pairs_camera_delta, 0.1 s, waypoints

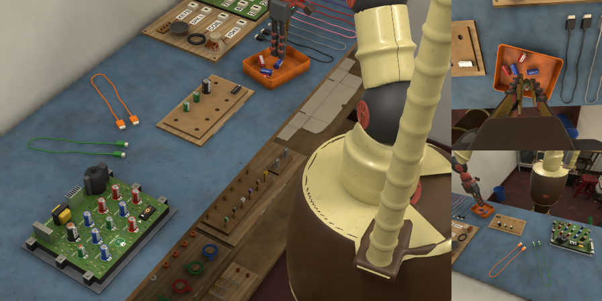R 162 -299 1945, -2 73 69, 54 -57 62, 16. Camera 1961, 1 -73 -69

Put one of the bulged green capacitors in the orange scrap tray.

position x=+16 y=+18 z=+20 rotation rx=+0.7 ry=+0.3 rz=-0.4 grip=-16
